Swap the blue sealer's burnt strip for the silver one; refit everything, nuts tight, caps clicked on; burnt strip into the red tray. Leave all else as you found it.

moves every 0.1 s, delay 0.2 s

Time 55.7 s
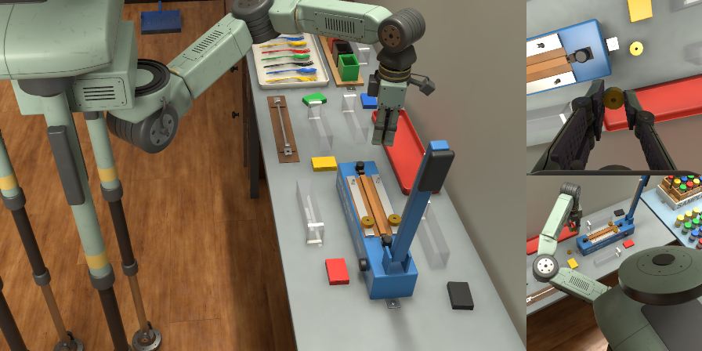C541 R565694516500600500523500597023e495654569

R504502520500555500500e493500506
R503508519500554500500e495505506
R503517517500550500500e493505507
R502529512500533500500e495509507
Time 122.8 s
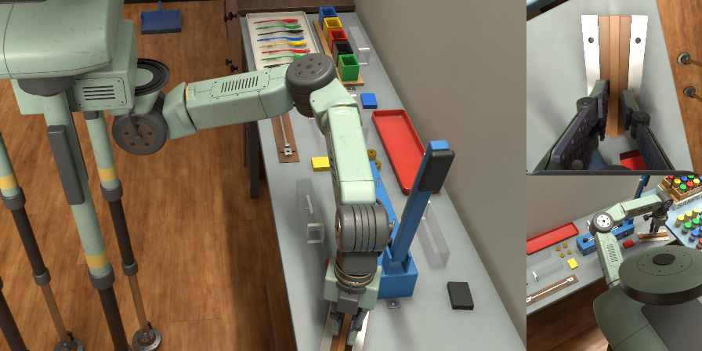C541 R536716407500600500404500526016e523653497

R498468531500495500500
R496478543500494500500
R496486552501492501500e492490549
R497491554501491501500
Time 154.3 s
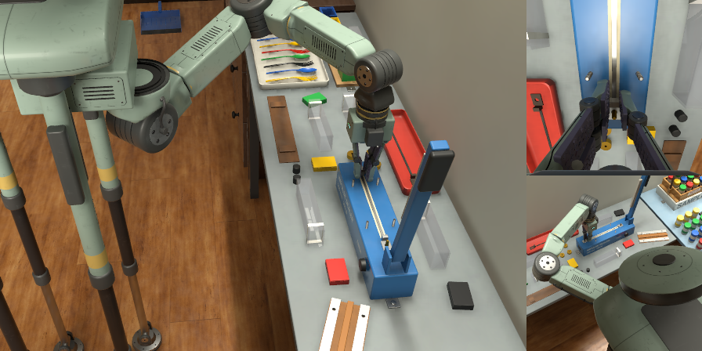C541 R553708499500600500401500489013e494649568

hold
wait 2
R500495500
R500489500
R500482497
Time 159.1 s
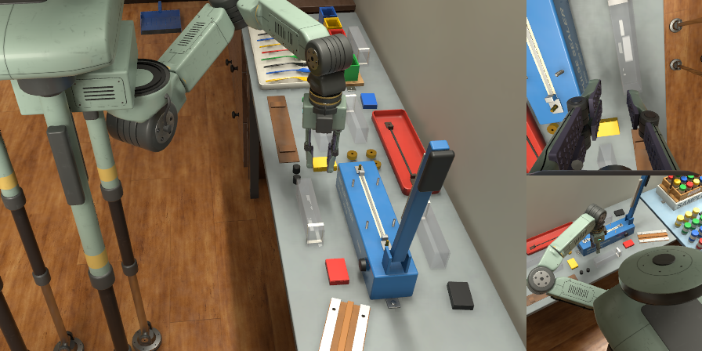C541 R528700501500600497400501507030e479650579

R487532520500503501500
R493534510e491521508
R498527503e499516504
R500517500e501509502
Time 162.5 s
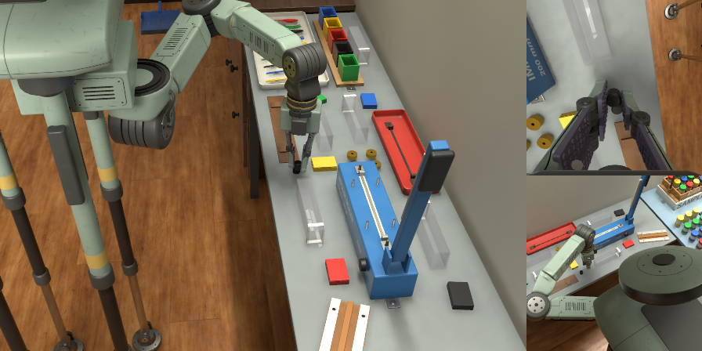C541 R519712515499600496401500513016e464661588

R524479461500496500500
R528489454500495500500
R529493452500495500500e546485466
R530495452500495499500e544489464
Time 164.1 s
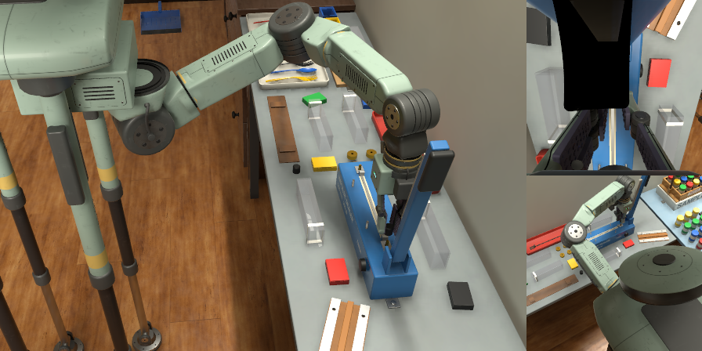C541 R559700449500600496401500489016e516645531

hold
hold
hold
R500503499
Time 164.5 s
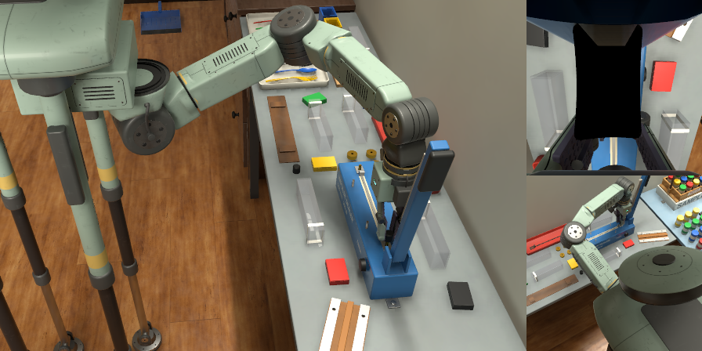C541 R559702449500600496401500489016e516646532

R500506499
R500508500
R500508500
hold
R500502500
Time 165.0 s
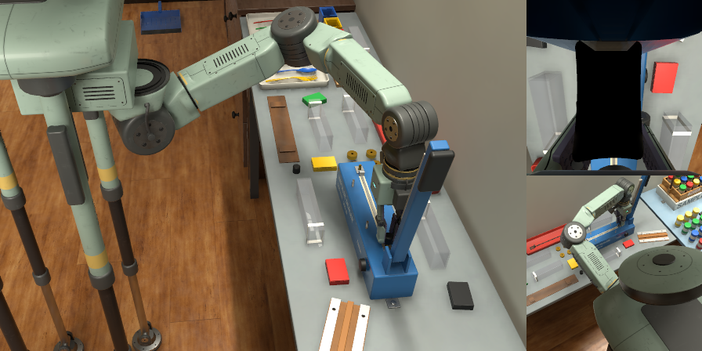C541 R559705449500600496401500489016e517647532

hold
hold
R500502500
R500504500
R500505500
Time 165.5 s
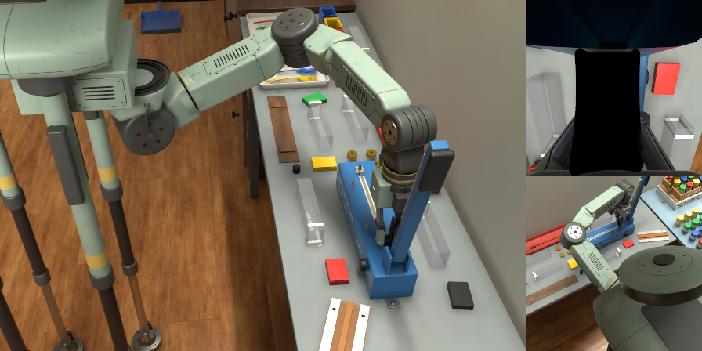C541 R559706449500600496401500489016e517647532

R500506500
R500508500
R500510500
R500512500
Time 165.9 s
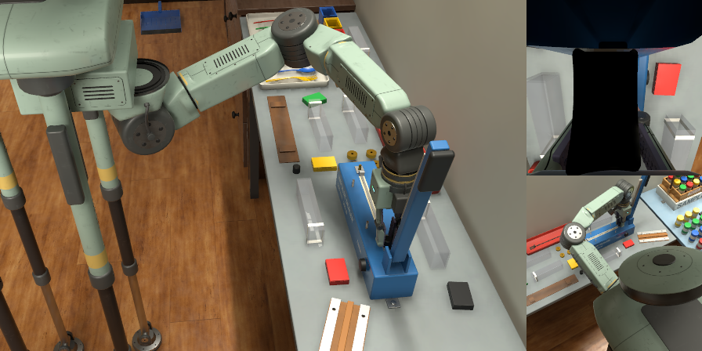C541 R559706449501600496401500489016e517647532

R500513500
R500514500
R500515500
hold
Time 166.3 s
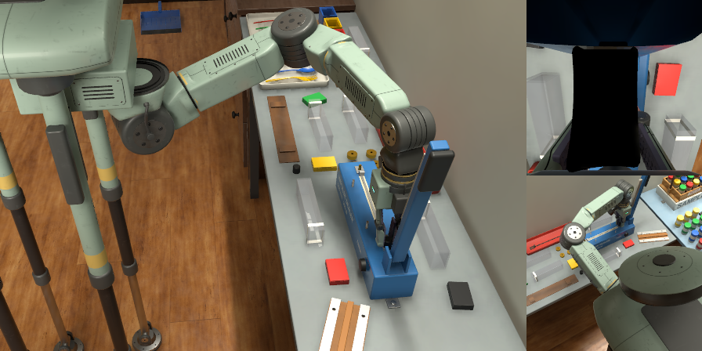C541 R559706449501600496401501489016e517647532

hold
R500511500
R500507500
R500504500
R500501500
R500499500
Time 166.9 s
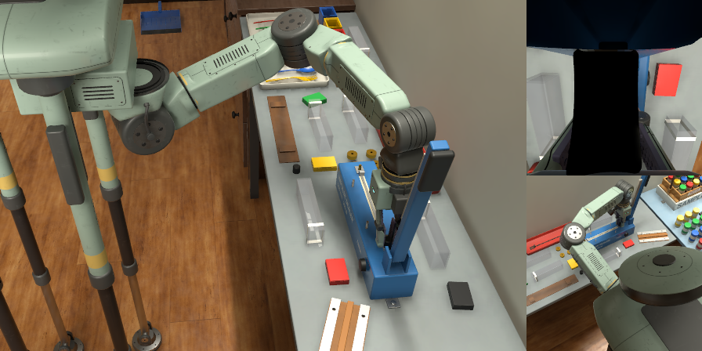C541 R559707449501600496401500489016e517647532

R500498500
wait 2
R500499500
R500500500500500500514
hold
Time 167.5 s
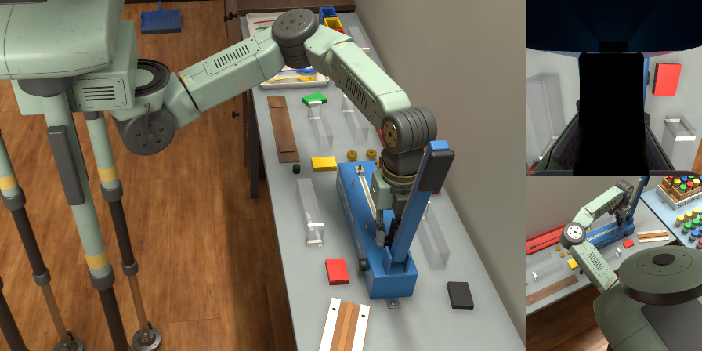C541 R559707449500600496401500489016e517647532

hold
hold
hold
hold
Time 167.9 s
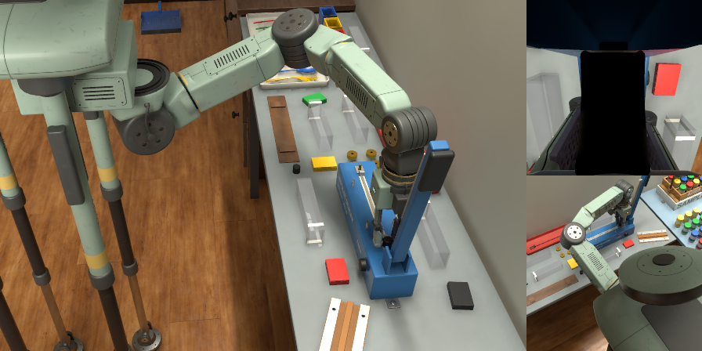C541 R559707449500600496401499489030e517647532

R500495500
R499488500
R499480501
R498477504
R493481514500501500500
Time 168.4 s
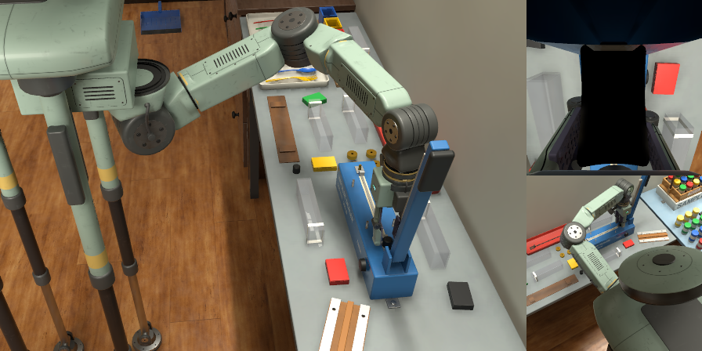C541 R559704449500600496401500489030e517646532

R486487525501502500500e488495524
R480496537501504500500
R477502544501505500500
R476505546501504500500
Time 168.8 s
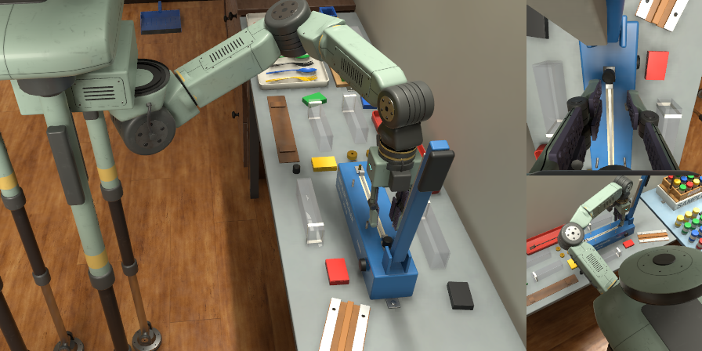C541 R555696457500600497400500491030e511642541

R475505547501504500500
R475505547501505501500
R475505548501505501500e468509541
R475505546501505501500e467511538
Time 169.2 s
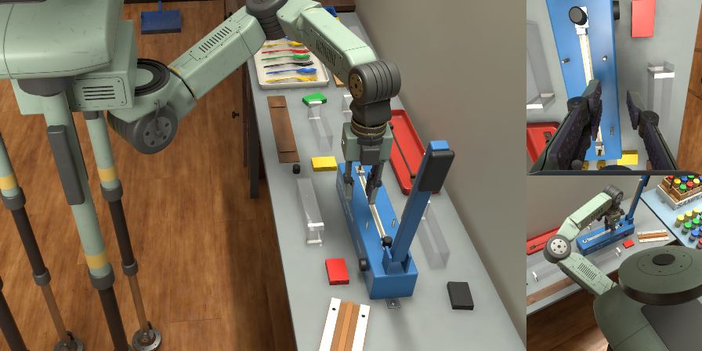C541 R546697474501600497400501497030e502642555

R475505546501505501500e463511536
R475505546501504501500e461511533
R475504547501504501500e459512531
R476504547501505501500e457513528
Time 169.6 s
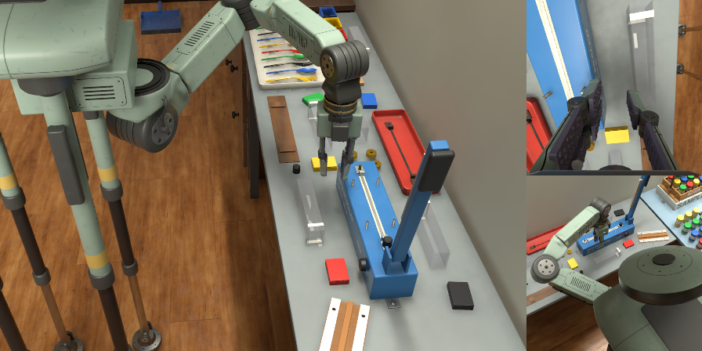C541 R535699494501600498400501504030e487646572

R476507546501505501500e456515525
R478515542501504501500e458518522
R481523535501503501500e466521517
R488531522501502501500
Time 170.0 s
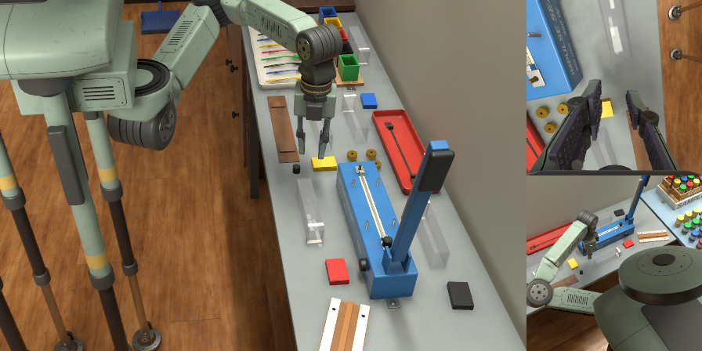C541 R523702516501600499401501511030e464654587

R494534511
R498528503
R499518500
R500508500
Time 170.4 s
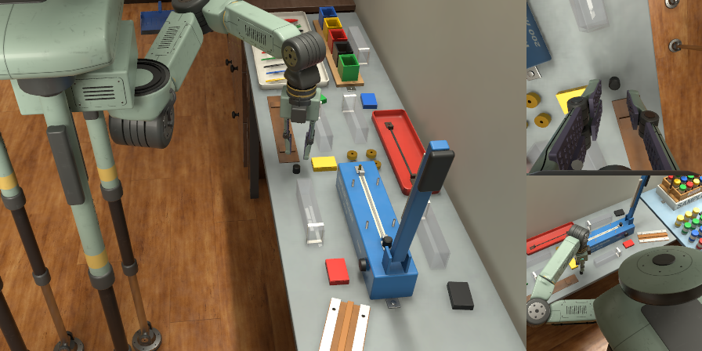C541 R519715524500600499401500514030e458662590

hold
hold
hold
R500504500
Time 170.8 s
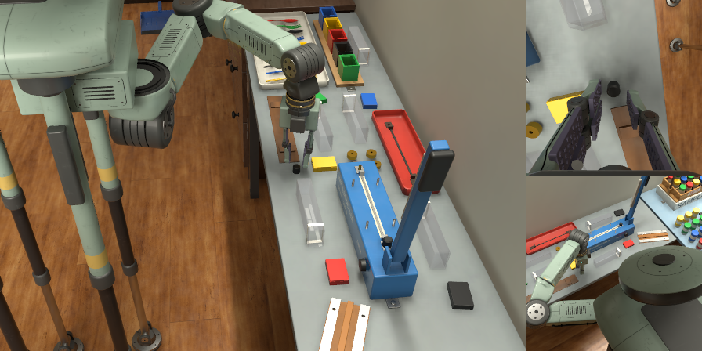C541 R519718524500600500401500514030e458663591

R500508500
R500512500
R500513500
R500512500
R500509500
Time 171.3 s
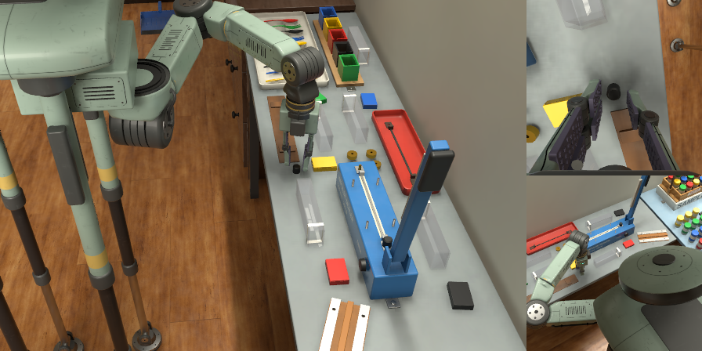C541 R519722524500600500401500514030e458665591

R501504500
R500502500
hold
R500500500500500500478
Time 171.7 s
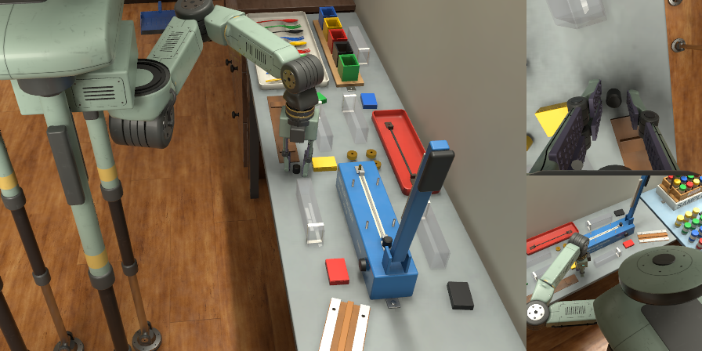C541 R519725524500600500401500514030e458666591

hold
hold
hold
hold
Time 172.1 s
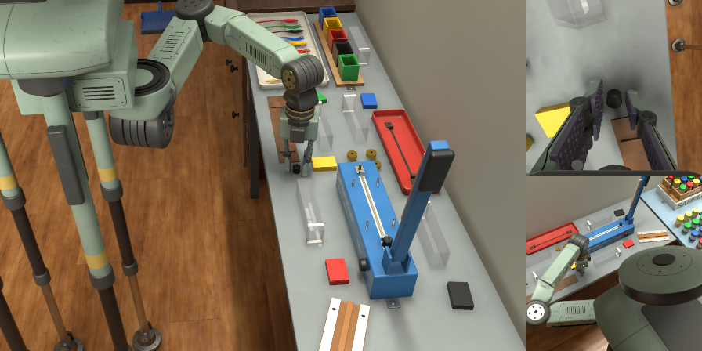C541 R519725524500600500401500514020e458666591

hold
hold
hold
hold
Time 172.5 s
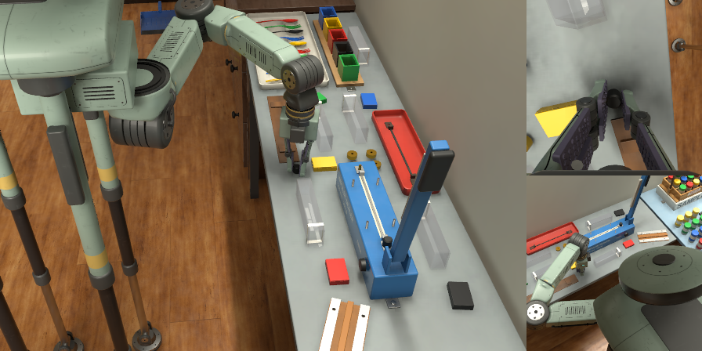C541 R519725524500600500401500514016e458666591

hold
R500494500
R500486500
R500474500e499491499
R501464500
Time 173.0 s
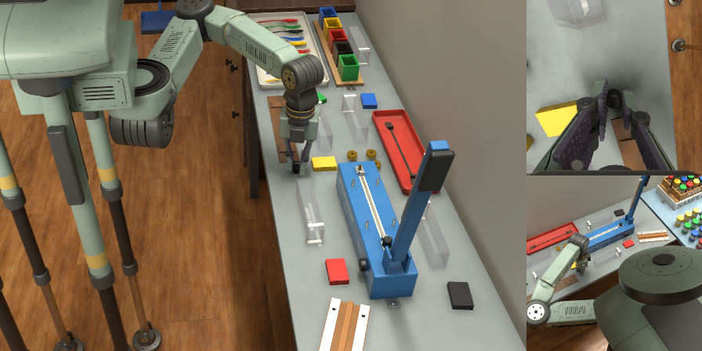C541 R519724524500600500401500514016e458665591

R504458498
R511458494500498500500
R524466486500495500500
R536475479500492500500
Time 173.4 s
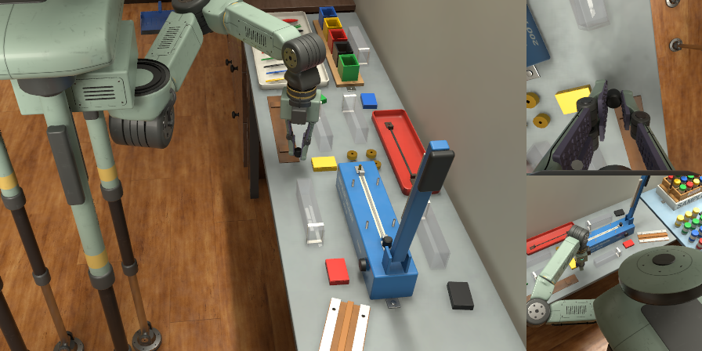C541 R520710524500600500401500514016e458659590

R544483474500490500500
R547488473500490500500e546487474
R545492475500490499500e542491473
R543495476500491499500e537493474
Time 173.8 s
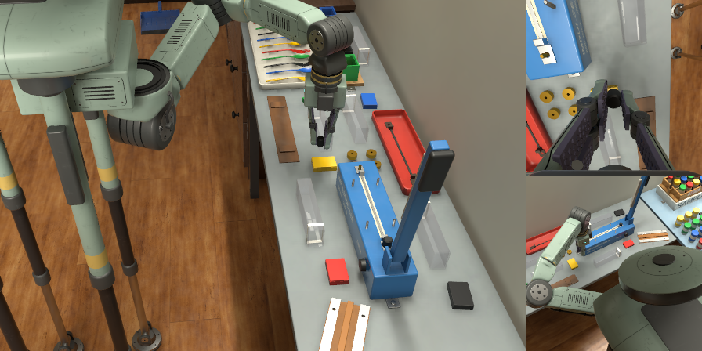C541 R533698516499600500400499503016e473649582

R531505483500493499500e526500482
R518516490500496499500
R508518497
R502514499
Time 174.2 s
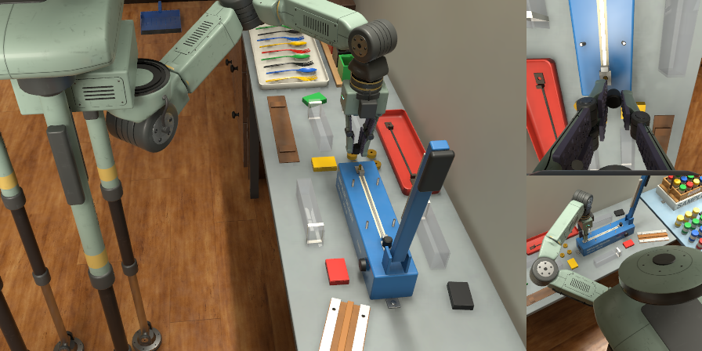C541 R551698506499600500401499490016e490648570

R500508500
hold
hold
R500503500
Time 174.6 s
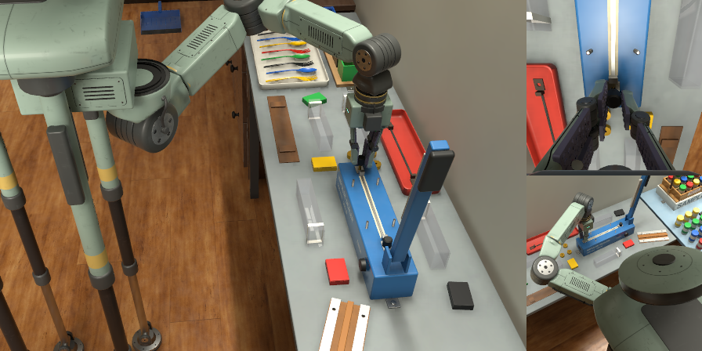C541 R552703505500600500401500489016e491649571

R500506500
R500508500
R500507500
R500505500
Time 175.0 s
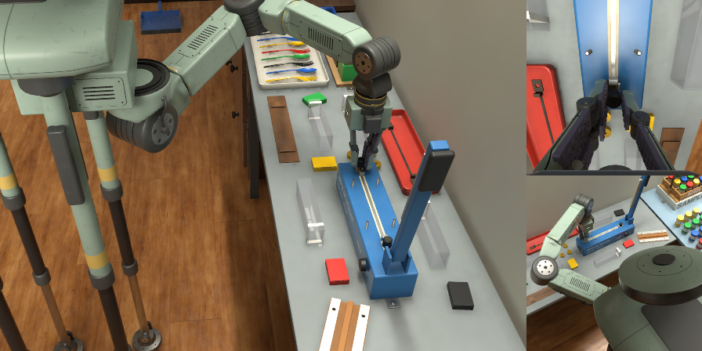C541 R552705505500600500401500489016e491650571

hold
hold
hold
R500502500
R500504500
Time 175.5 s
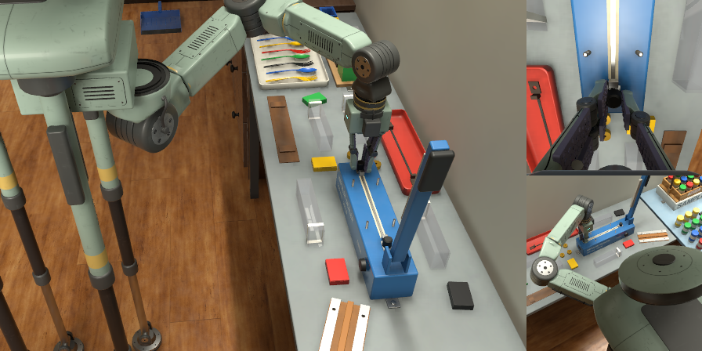C541 R552706505500600500401500489016e491651571

R500505500
R500506500
R500508500
R500510500
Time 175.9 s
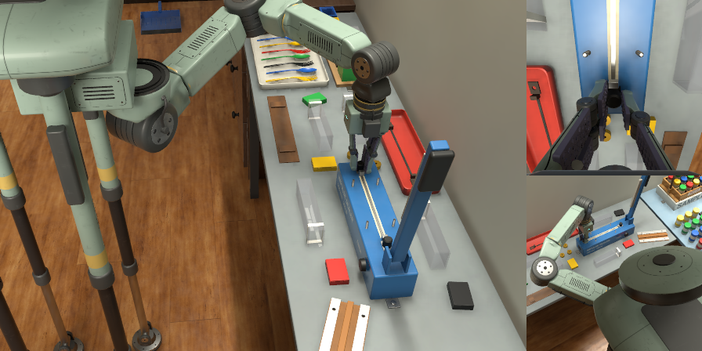C541 R552707505500600500401500489016e491651571

R500511500
R500513500
R500514500
R500515500
hold
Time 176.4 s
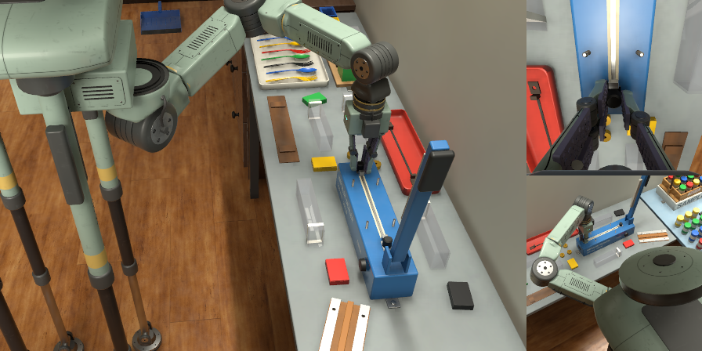C541 R552707505501600500401501489016e491651571

hold
R500511500
R500507500
R500504500
R500501500
R500499500
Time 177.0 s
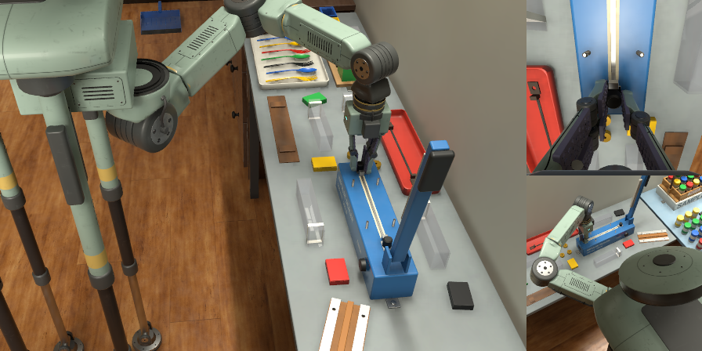C541 R552707505500600500401500489016e491651571

R500498500
hold
hold
R500499500
R500500500500499499514
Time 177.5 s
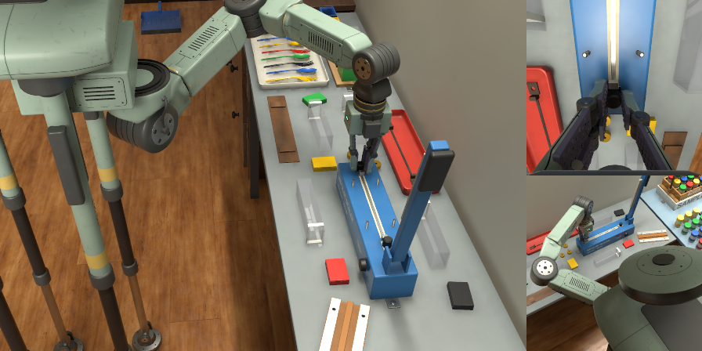C541 R552707505499600500401499489016e491651571

hold
hold
hold
hold
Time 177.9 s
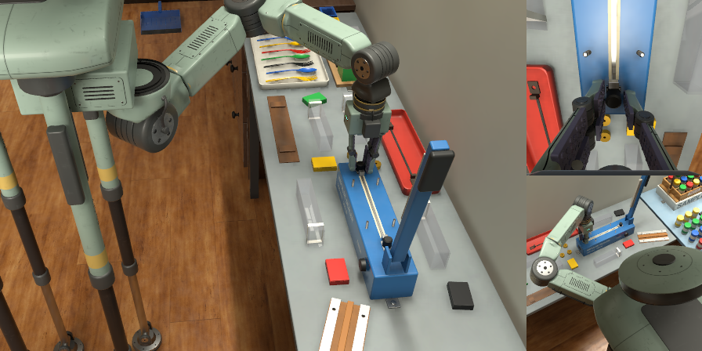C541 R552707505500600500401500488026e491651571

hold
R499494500
R499487500
R500479499
R499475495500501500500
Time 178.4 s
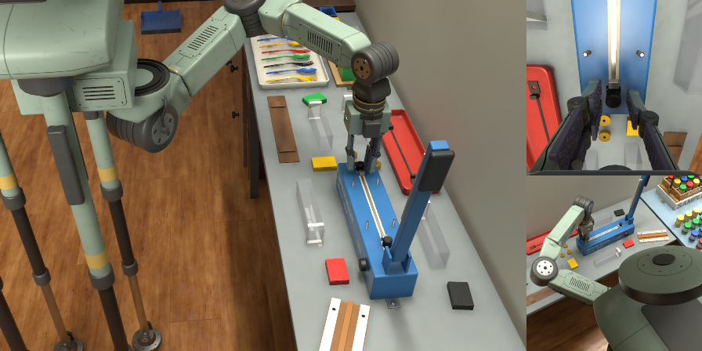C541 R552706505500600500401500488030e490650571

R496479482500503500500
R492487468500504500486e514493484
R490494456500505500500e520495479
R488499449500505500500e523494474
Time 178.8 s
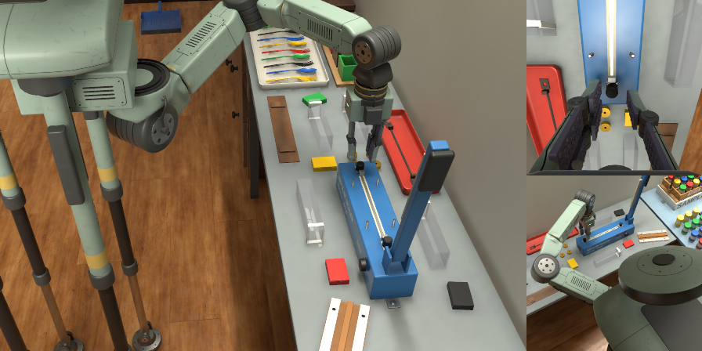C541 R551696500500600500400500491030e493645567

R486501445500506500500e524493470
R486500445500506500500e524494468
R487500446500506500500
R487500446499506500500
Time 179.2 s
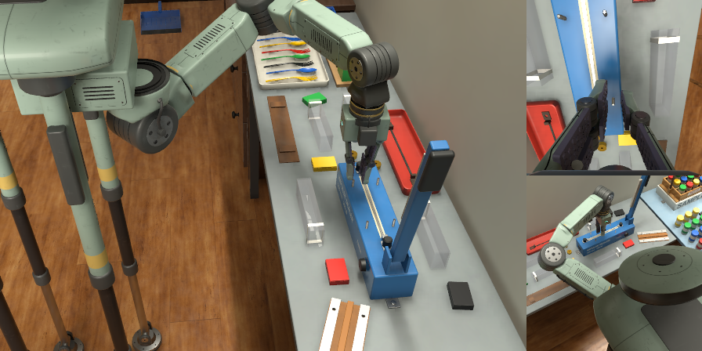C541 R546695478500600500400500499016e502642554

R488501446499506500500
R488501445500506500500
R490503446500506500500
R491504445499506500500e519504454
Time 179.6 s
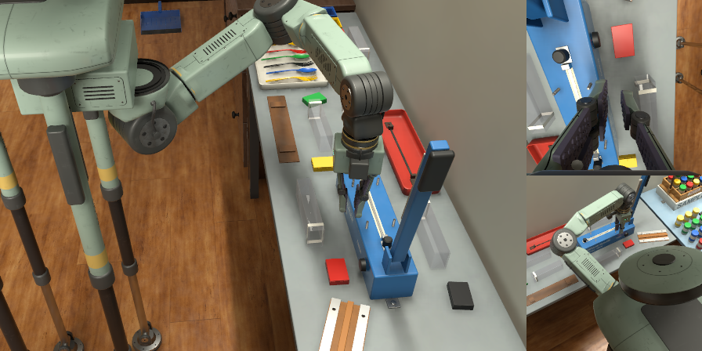C541 R541695458500600500400500507016e509640542

R494506445499506500500e517507453
R495508445499506500500e514507450
R497510445499506500500e511508450
R498513448499506500500e509512451
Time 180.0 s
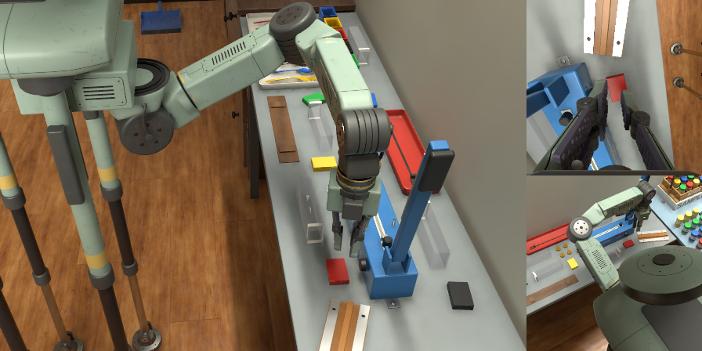C541 R537697434500600501401500516016e517641522

R499523456499505499500
R500533465499504499500
R501539480
R501540492
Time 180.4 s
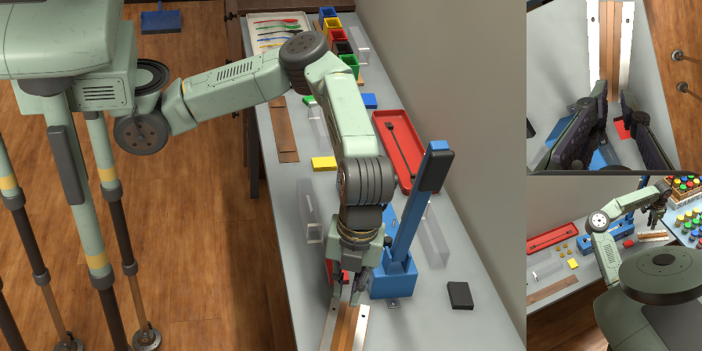C541 R535703412499600500403499524016e521646501

R501531500
R500520501
R501509501
R500503500500501500500
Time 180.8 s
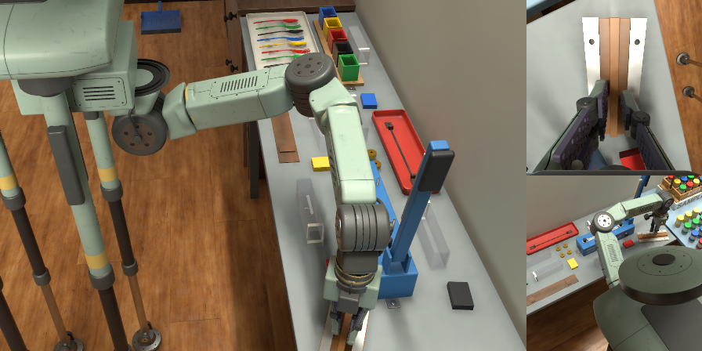C541 R535720407500600500403500526016e523654496

hold
R500500500
hold
hold
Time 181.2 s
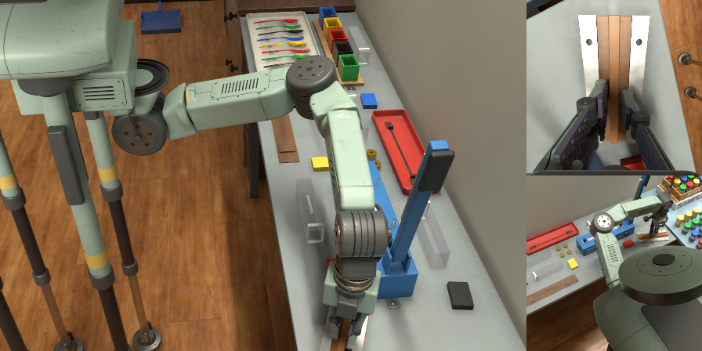C541 R536721407500600500404500527016e524654496

R500504501500499500500
R500507501
R500507501
R500505500
hold
